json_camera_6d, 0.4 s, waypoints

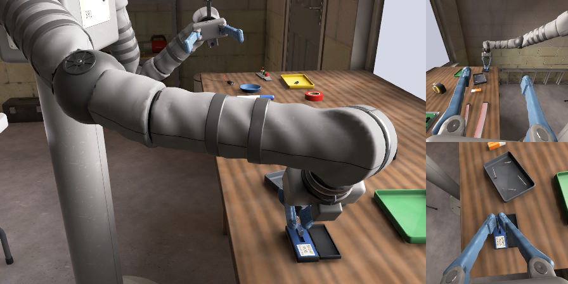R 143 126 653, -3 50 87, 100 -3 6, 6. L 1 -263 1023, 8 46 -88, -98 19 2, 124. Camera 415, -1 -92 -40
{"right": {"position": [0.143, 0.126, 0.653], "rotation": [-0.053, -0.867, 0.496, 0.998, -0.029, 0.056], "gripper": 0.006}, "left": {"position": [0.001, -0.263, 1.023], "rotation": [-0.178, -0.867, -0.466, -0.981, 0.193, 0.015], "gripper": 0.124}}

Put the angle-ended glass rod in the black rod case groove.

{"right": {"position": [0.143, 0.130, 0.651], "rotation": [-0.052, -0.864, 0.501, 0.998, -0.031, 0.051], "gripper": 0.007}, "left": {"position": [0.001, -0.263, 1.023], "rotation": [-0.178, -0.867, -0.466, -0.981, 0.193, 0.016], "gripper": 0.124}}
